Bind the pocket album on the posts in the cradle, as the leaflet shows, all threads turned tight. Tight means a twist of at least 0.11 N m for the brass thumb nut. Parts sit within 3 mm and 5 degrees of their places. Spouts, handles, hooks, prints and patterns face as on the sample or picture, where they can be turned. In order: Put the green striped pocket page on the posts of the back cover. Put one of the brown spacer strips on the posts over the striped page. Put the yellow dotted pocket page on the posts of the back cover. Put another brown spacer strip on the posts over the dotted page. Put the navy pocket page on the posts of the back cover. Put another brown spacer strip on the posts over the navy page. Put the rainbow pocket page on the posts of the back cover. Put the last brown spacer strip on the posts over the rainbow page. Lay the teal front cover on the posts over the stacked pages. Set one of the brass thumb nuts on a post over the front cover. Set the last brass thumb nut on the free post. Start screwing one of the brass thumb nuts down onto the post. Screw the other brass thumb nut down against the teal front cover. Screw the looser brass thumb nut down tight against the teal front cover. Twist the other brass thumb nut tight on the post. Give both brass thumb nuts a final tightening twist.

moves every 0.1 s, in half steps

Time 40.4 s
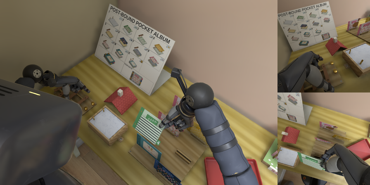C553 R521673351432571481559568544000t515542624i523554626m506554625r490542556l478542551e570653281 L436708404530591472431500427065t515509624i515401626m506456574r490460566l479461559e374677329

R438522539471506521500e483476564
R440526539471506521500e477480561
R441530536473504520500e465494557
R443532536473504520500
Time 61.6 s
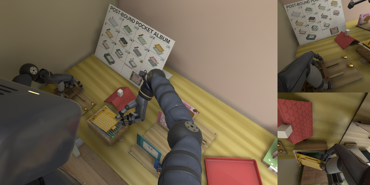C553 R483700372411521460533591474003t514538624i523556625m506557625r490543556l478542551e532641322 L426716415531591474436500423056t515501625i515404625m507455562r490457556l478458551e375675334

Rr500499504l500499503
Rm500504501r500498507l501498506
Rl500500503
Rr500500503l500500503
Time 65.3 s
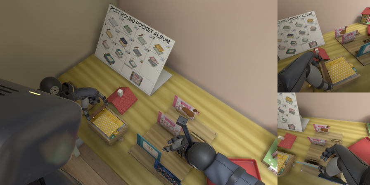C553 R530689335440578519568537564020t514529624i523564625m506564626r490541566l478539560e589624247 L460699382530592473432500427056t515501625i515404625m507455562r490457556l478458551e381682320

R545510420531498487500
R538514423531498487500
R526516431526498489500
R518518438522498490500
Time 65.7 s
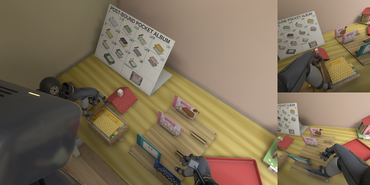C553 R538691319447577535569516570020t514529624i523564625m506564626r490541566l478539560e585617223 L460699381530592473432500427056t515501625i515404625m507455562r490457556l478458551e381682320

R514518446522498490500
R510518450520498491500
R502516459515498495500
R499508479
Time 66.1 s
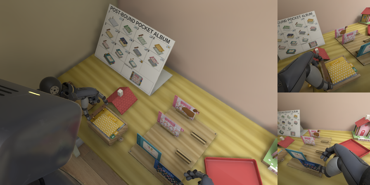C553 R540695308451575545569502572020t514529624i523564625m506564626r490541566l478539560e583612216 L460699381530592473432500427056t515501625i515404625m507455562r490457556l478458551e381682320

R501502496504498499500
hold
R501500502500500500500
R499500503
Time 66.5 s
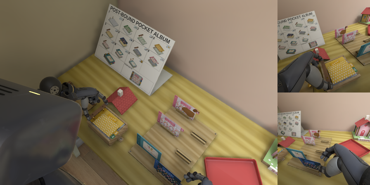C553 R540695307451575545568500573020t514529624i523564625m506564626r490541566l478539560e583612216 L460699382530592473432500427056t515501625i515404625m507455562r490457556l478458551e381682320

R495506504 L500504500
R490514508 L500506500501498502500
R485520512500502500500 L500508500
R486520514 L502508499
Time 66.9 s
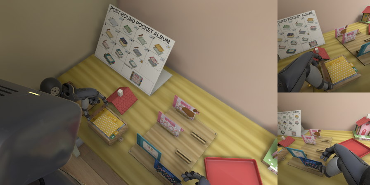C553 R538698309451575546569500572020t514529624i523564625m506564626r490541566l478539560e583616218 L460700382529592473432500426056t515501625i515404625m507455562r490457556l478458551e381683319

R487518511 L502508499
R492512507t501505500i500495500m500494500 L502506499
R495506504 L500504500
Rt500505500i500495500m500494500 L498504501
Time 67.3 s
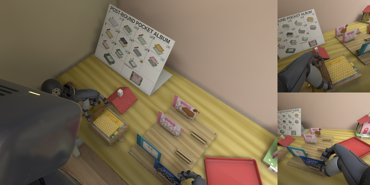C553 R537701311452575546569500572016t515531624i524562626m506561626r490541566l478539560e584620221 L460702382529592473432500426056t515501625i515404625m507455562r490457556l478458551e381683319

Rt500504500i500494500m500494500 L498504501
Rt500504500i500495500m500494500 L498504501
Rt500504500i500494500m500494500 L497504499
Rt500505500i500494500 L499504498
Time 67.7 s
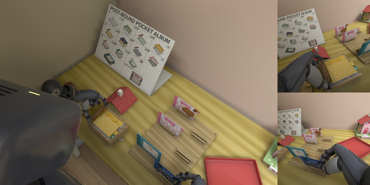C553 R536701311452575546569500572002t515537624i524555626m506553626r490541566l478539560e584620221 L460703382529592473432500426056t515501625i515404625m507455562r490457556l478458551e381683318

Rt500505500 L502506499
Rt500502500i500498499 L502508499
Rt500505498i499497499m500496498r500500499 L503510501
Rt501510495i498495497m500493496r500500497l501500497 L501510502
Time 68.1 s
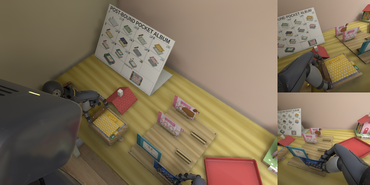C553 R536701311452575546569500572000t515538625i524552626m506552626r490541566l478539560e584620221 L460704381529592473432500426056t515501625i515404625m507455562r490457556l478458551e381683318

Rt502515494i498493497m500492495 L498508501
Rr500500497 L497506499
Rm499493497r500500497l501501497
hold
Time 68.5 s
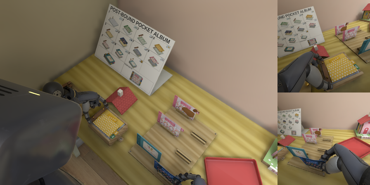C553 R536701311452575546569500572000t515540624i523552625m507551625r490541562l479539556e584620221 L460706382529592473432500426056t515501625i515404625m507455562r490457556l478458551e381683317

Rr500500497
Rt501513495m499493496r500500497l500500498
hold
Rr500501497l500500498
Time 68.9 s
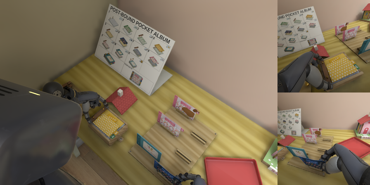C553 R536701311452575546569500572000t515540624i523552625m506550625r490540559l479540553e584620221 L460706382529592473432500426056t515501625i515404625m507455562r490457556l478458551e381683317

R500496500 Lt501490501i500509501
R500484500 Lt500498500i500502500
R504474499498502501500r499501499l500501499 Lt500501500i500499500
R509472495491502505500 L500500500t500503500i500498500
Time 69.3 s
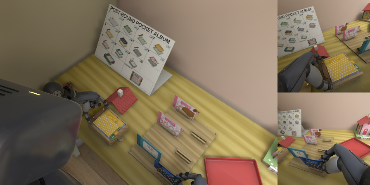C553 R537698311452575546570501572000t515540624i523552625m506550625r490541557l479540552e584618220 L460706382529592473432500426058t515502624i515403625m507455562r490457556l478458551e381683317

R514476493484502510500 L500498500t500504500i500497500
R519484493478504516500r500501499l500501499 L500488500t500506499i500495499m500500502r500501501l500501501
R516488498473504520500 L500478500t500504500i500496500m500501505r500501502l500500503
R506488506471504521500 L498472501501500502500t500503500m500502507r500502506l500501503
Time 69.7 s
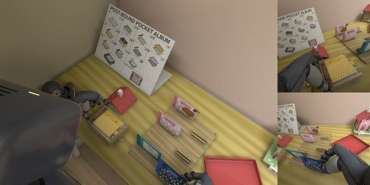C553 R539694309446575537570516569000t515540624i523552625m506550625r490542556l478541551e583611216 L460704382529592473432500426064t515507624i515399625m507455563r490458556l478459551e381683318

R495486515471504521500 L492472507503502503500m500501507r500501504l501502506e502498516
R480484522471504521500 L477480523509506507500m500500506e493492522
R467484527470504522500 L462494537513508512500m500499505r500502504l500500503
R457482535470504522500 L452504545511506513500l500500502
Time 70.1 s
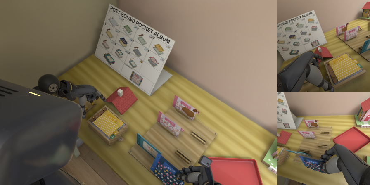C553 R536690313434572522567544560000t515540624i523552625m506550625r490543556l478542551e585614222 L455699386523595478430500429067t515509624i515397625m507457573r490459561l478461557e379681322

R449480542470504522500 L447506549510504509500
R442480546470504522500 L447508549509504507500r500500502
R438482552470506522500 L447508549509504507500l501500501
R433482556471506521500e506538611 L449510548507504508500r500499501
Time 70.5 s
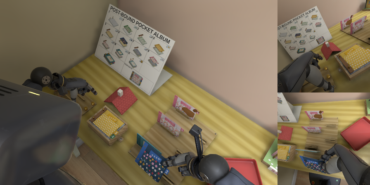C553 R525686321425565510561564547000t515540624i523552625m506550625r490543556l478542551e588624240 L445701395517597483428501431067t515509624i515397625m507456574r490461565l478461559e373677327

R430484559473504520500 L447510549506504506500r500499501
R431486563473504520500 L447510549508504505500
R432488565473504520500 L449510548508504505500
R434492564473504520500 L449510548506502506500
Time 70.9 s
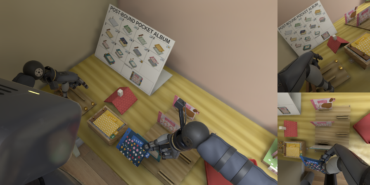C553 R508682336415552499550582528000t515540624i523552625m506550625r490543556l478542551e586631265 L432703408511599489425501433067t515509624i515397625m507456574r490460566l479461559e369673331

R435498566474504518500 L449512548506502506500e492490520
R435502568474504518500e459522598 L449512548509504507500e494490519
R438506571475504520500 L449510548509504507500
R445514573475506520500 L449510546509504507500
